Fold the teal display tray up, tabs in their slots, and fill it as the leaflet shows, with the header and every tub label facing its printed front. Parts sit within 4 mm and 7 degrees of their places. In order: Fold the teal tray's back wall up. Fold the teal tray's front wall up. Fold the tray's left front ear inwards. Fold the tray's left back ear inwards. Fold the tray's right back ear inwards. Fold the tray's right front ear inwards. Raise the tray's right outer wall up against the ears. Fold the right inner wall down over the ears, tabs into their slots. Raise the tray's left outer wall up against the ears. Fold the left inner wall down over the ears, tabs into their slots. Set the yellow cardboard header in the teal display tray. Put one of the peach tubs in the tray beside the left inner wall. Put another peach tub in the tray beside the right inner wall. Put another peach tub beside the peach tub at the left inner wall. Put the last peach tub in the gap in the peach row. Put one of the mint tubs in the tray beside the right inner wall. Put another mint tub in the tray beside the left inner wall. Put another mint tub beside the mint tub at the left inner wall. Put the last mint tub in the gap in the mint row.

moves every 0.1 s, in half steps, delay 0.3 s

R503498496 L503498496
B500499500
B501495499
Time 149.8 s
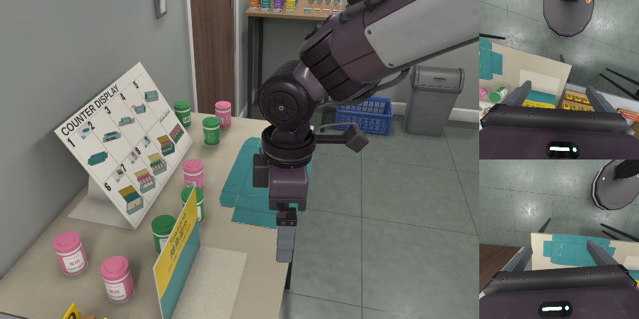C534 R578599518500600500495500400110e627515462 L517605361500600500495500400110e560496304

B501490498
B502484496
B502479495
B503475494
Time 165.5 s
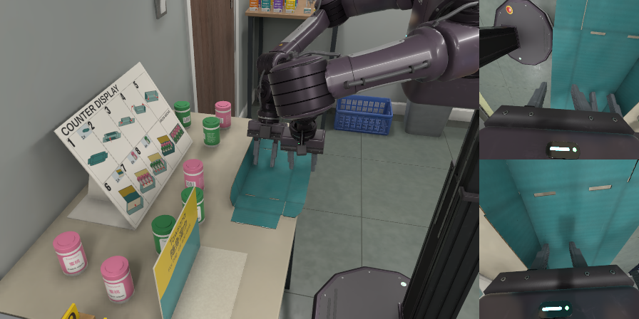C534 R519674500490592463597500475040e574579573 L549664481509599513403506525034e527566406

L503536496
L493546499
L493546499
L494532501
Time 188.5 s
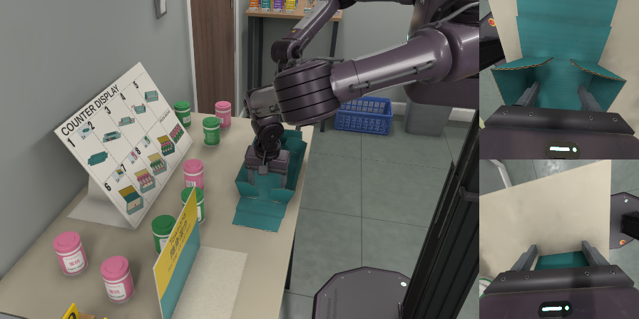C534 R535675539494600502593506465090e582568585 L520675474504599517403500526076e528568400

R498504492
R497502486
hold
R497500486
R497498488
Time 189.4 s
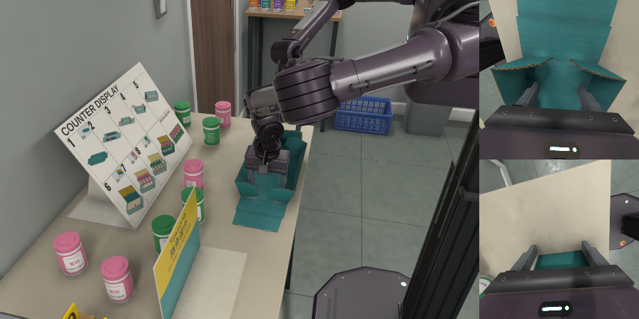C534 R535674538494600503594507465090e581568584 L520675474504599516403500526076e528568400

R497478484488520479500e482494486
R497486481481526465500e472502474
R500494478473530453500e464510462
R497494470473524458500e461508457
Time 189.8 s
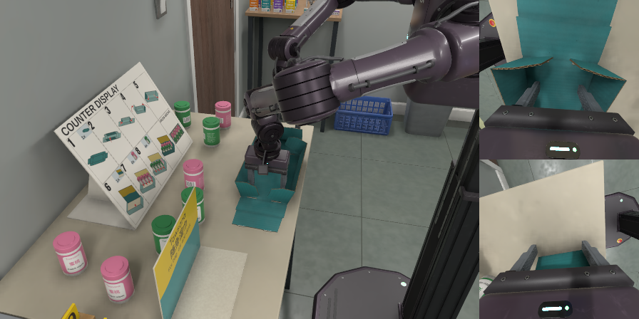C534 R535671538501600500592499460090e579567583 L520675474504599516403500526076e528568400

R493490468480512472500e462496459
R491480469492506493500e478480482
R490472471503506505500e493470499
R493470472506508508500e500478504
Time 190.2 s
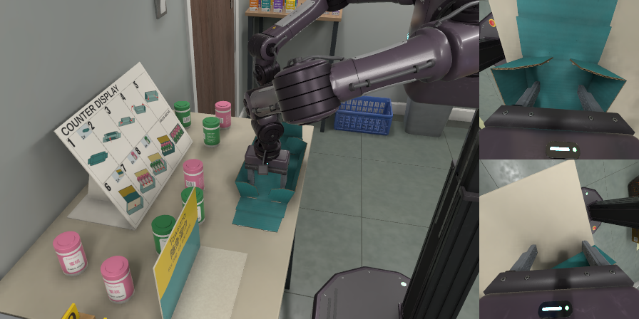C534 R535669534530593481579464450090e570568574 L520675474504599516403500526076e528568400

R492474470504508507500e498488501
R489482468502492504500
R488490466501478502500
R491496478501482502500
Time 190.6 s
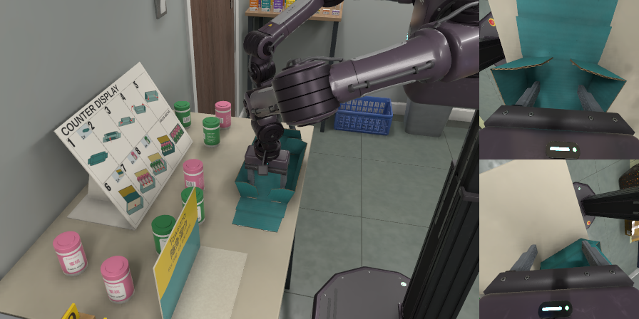C534 R534664528528594481577466446090e570563575 L520675474504599517403500526076e528568400

R497498490
hold
R501500502500500500500
hold
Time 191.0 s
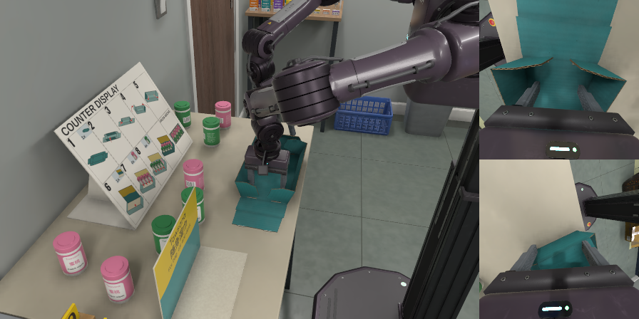C534 R531662522528595485583468455090e566562570 L520675474504598517403500526076e528568400

hold
R509510527497508495500
R518520556496514493500
R519526566501504502500
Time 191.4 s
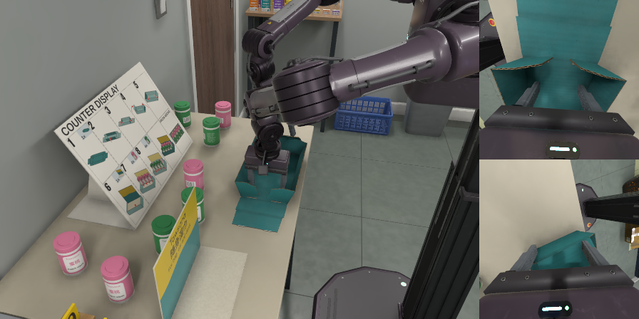C534 R532662522528595485583468455090e566562570 L520675474504599517403500526076e528568400

R514528560506488513500 L502516499
R508528547516480528500 L502504499
R502524532522480540500e536486538 L502488499
R501520511519486539500e526494525 L502456499
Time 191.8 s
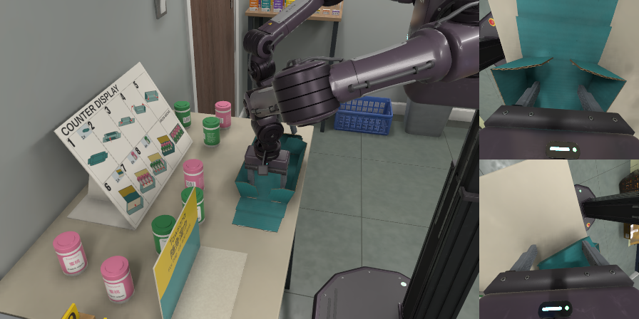C534 R535666533528595483582468452090e572563577 L520675474504599516403500526076e528568400

R500516491513492531500e512502510 L504426498
R501510488509496518500 L504420498
R502502495 L501430493498500501523
L495464471490500503500
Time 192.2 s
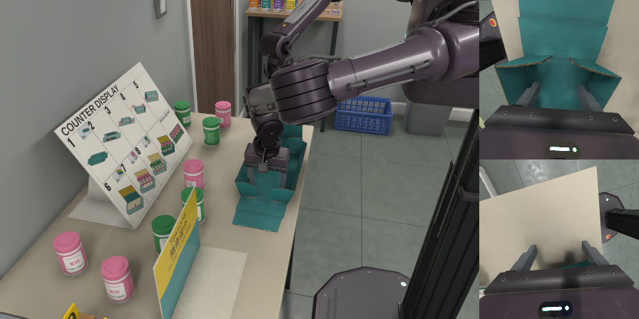C534 R535672539503600498592496461090e578562583 L520669474504599517403500526076e528563397

L489498445481500503500
L485514434478502504500e498486501
L486516436480502505500
L494516461488500503500
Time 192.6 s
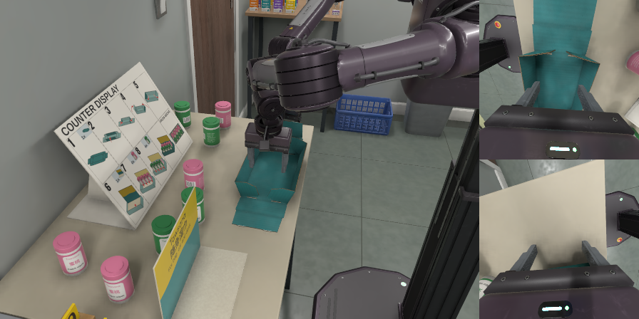C534 R534673538498600501592502462090e577562583 L519658470503599512403499526085e528558394

L499514485495500503483
L501514497498500501500
L501510502500500500470
L504512500
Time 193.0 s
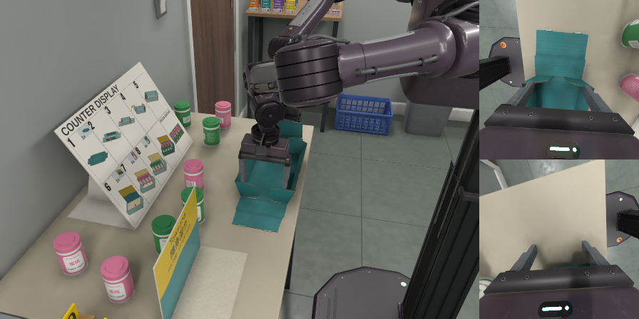C534 R534673538498600501592502462090e577562583 L517661459500600501404500526099e528557394

L506514499500500500461
L504514498
L503510501501500502485
L503508501
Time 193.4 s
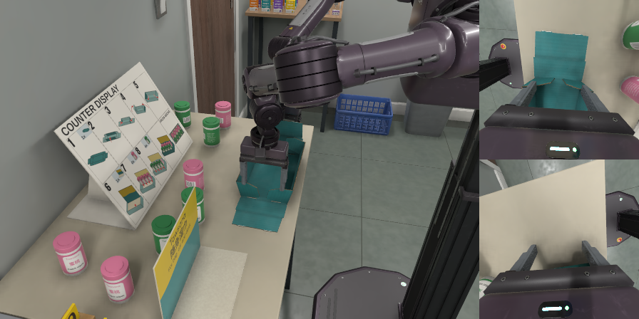C534 R534673538498600501592502462090e577562583 L516663459500600500404500526076e528558395

L504510500
L504514500
L504518500
hold
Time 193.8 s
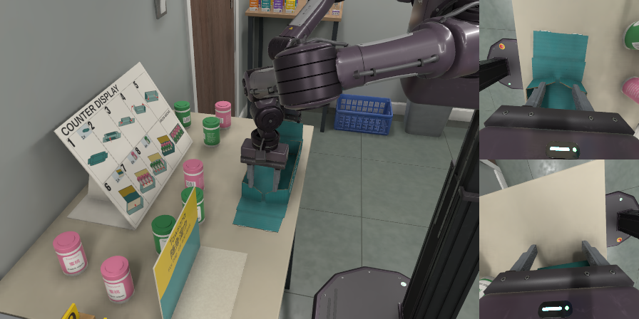C534 R535673538498600501592502462090e577562583 L516664459499600500404499526053e528559395

hold
hold
R500500500
hold
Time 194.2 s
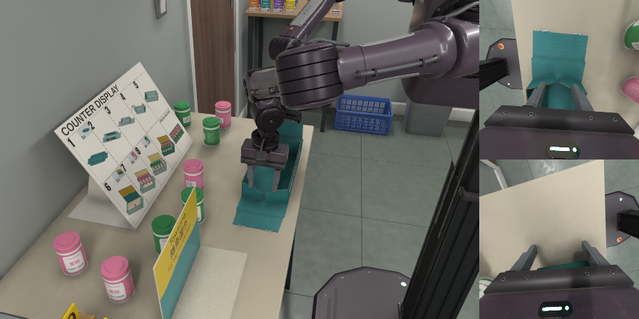C534 R535673538498600501592502462090e577562583 L516664459499600500404499526053e528559395

R502496495499500503500
R502492490
R500486491496506493500
R501484493493516481500
R501490493482524464500
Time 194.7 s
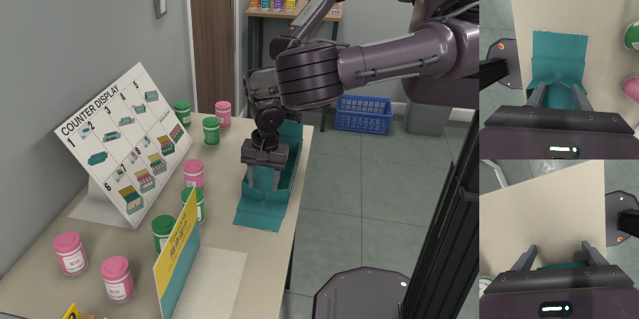C534 R535672537497600501592503462090e578562583 L516664459499600500404499526053e528559395

R504496489474526452500
R503494483474518457500
R500490478481508471500
R497482475493504490500
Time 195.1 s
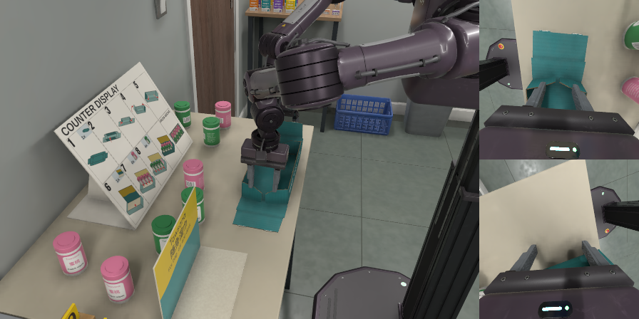C534 R535670535521597487583476450090e573564579 L516664459499600500404499526053e528559395

R494474474503502505500
R492472475506506508500 L504518500
R492476470504508505500e496488495
R492484466502508504500e491490491
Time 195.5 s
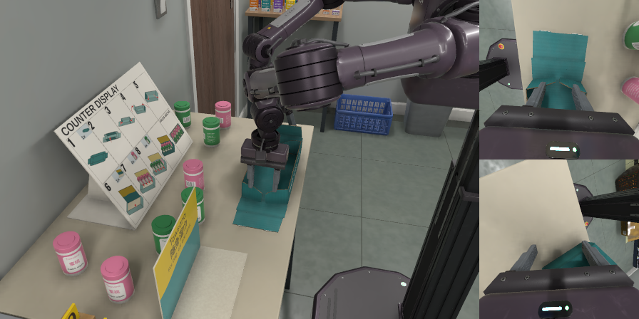C534 R534666530530593480578464448090e570565575 L516664459499600500404499526053e528559395

R490490462501508502500
R492496461500510500500
R493500463501514502500
R495508476506514508500
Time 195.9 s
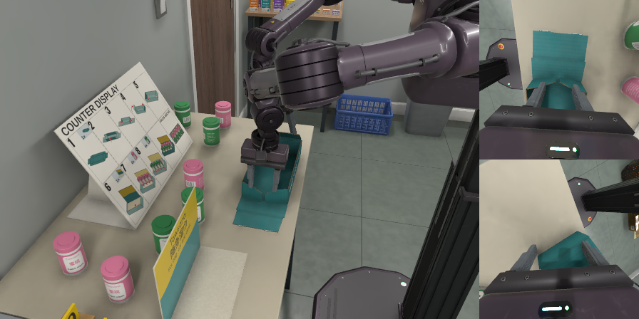C534 R533662523526595480575467443090e569563574 L516664459499600500404499526053e528559395

R498514487512514514500
R498516496516508519500
R497516499519500520500
R499516503522494523500
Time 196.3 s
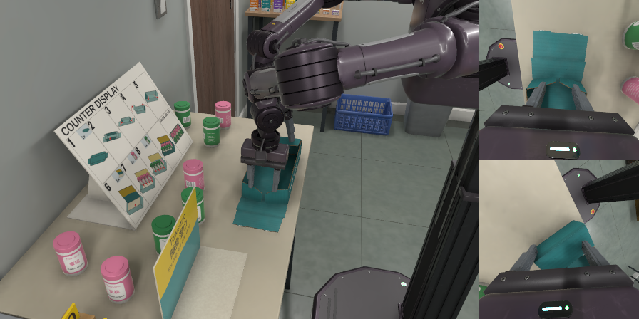C534 R531664518518597482570474434090e569565573 L516664459499600500404499526053e528559395

R499514503522492523500
R499508503514494515500
hold
hold
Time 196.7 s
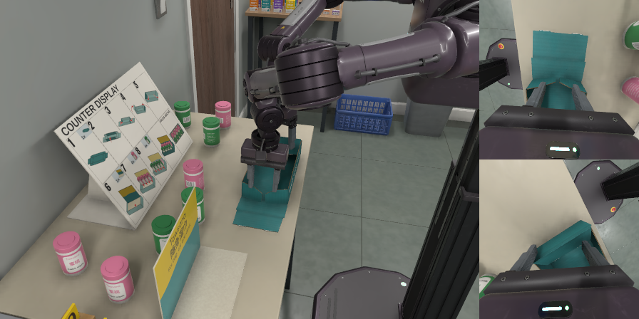C534 R531667518503600498575497433090e568565572 L516664459499600500404499526053e528559395

hold
hold
R499502503514496515500
R495506504526492530500 L504518498499500498505
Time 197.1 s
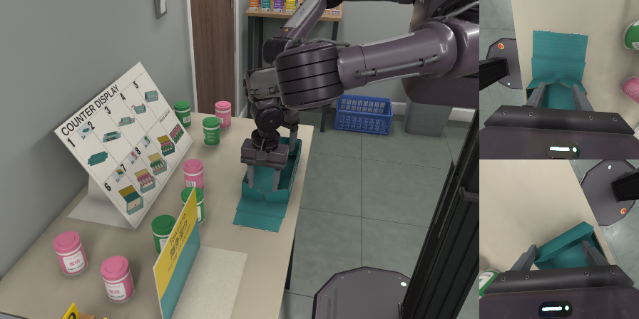C534 R531667518500600500575500434090e568565572 L516664459499600500404499526053e528559395

R497506504523488529500
R496504506515486522500e492492493 L504516498501500497509
R499500507509484513500
R502498508508484507500 L504514500499500498500
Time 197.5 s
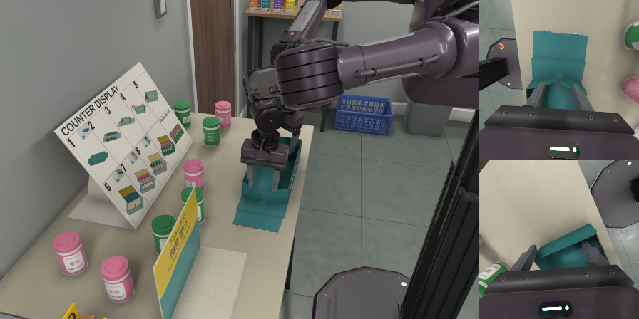C534 R530668519484598512576520439091e566565570 L516664459499600500404499526053e528559395

R505496506511496513500
R507490505514506520500
R508488503518506522500
R506488499518498522500
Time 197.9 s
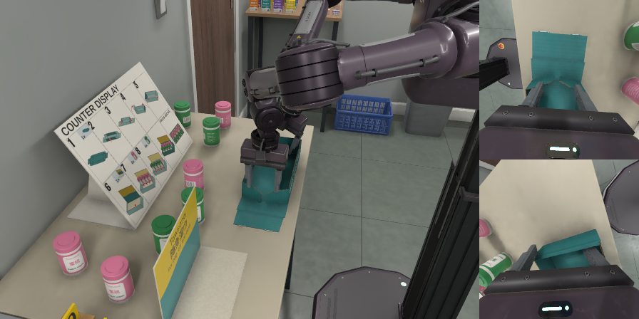C534 R530668520474595517578531446090e566564569 L516664459499600500403499526062e528559395

R500494491512480514500
R497502488504464505500
R497508495498466496500
R501512502496476491500
